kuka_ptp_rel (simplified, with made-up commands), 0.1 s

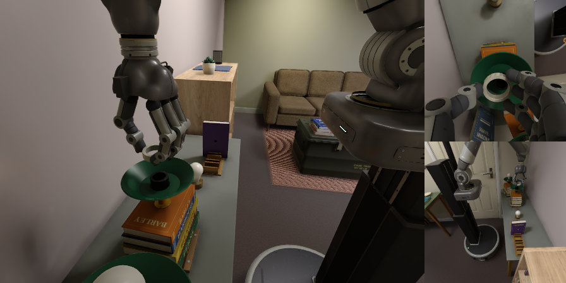R joints 1 30 27 103 -34 59 -151, 566 183 302, 1 -1 -100, -98 18 -1, 48, tips 0 -33 175, 30 26 177, 0 39 179, -30 25 176. Torso joints 902. Base. Camera 385 532 510, 13 -88 -46, -99 -16 2

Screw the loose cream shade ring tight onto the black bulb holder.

PTP_REL {A1 -0.44, A2 0.76, A3 0.32, A4 0.08, A5 -0.61, A6 -0.42, A7 -1.10}
GRIP(32.9)
